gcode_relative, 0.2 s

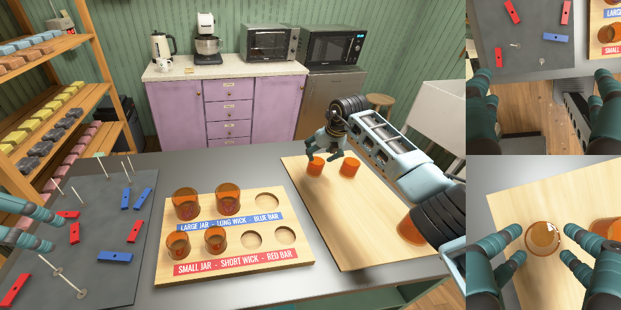R 694 -321 102, 37 -6 -93, -14 -99 1, 46, tips 18 -31 131, 19 31 131, -19 29 130, -19 -29 130. L 322 320 266, 21 0 -98, 0 -100 0, 112, tips 19 66 131, 19 -66 131, -19 -66 131, -19 66 131. Base. Camera 140 -3 548, 78 -3 -62, -4 -100 0

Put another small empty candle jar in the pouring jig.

T1 G91 G1 X0.9 Y0.4 Z-8.1 A0.0 B0.0 C0.0 S55.5
T1 M100 (thumb) 0.0 -4.8 0.4
T1 M100 (index) 0.0 7.1 0.9
T1 M100 (middle) 0.0 8.3 1.3
T1 M100 (ring) 0.0 -8.0 1.3
